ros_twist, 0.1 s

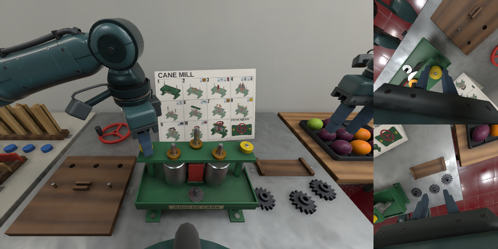R 388 -375 211, 0 0 -100, -7 -100 0, 37. L 352 97 187, -1 -1 -100, 88 48 -1, 29. Base. Head 0 38. Camera 116 0 432, 79 0 -61, 0 -100 0

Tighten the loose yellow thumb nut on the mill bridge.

right_twist: {linear: {x: 0.000, y: 0.000, z: 0.000}, angular: {x: 0.00, y: 0.00, z: 0.00}}
right_gripper: {position: 0.037}
left_twist: {linear: {x: 0.000, y: 0.000, z: 0.000}, angular: {x: 0.00, y: 0.00, z: 0.00}}
left_gripper: {position: 0.022}
cmd_vel: {linear: {x: 0.000, y: 0.000}, angular: {z: 0.00}}
head: {pan: 0.00, tilt: 0.00}
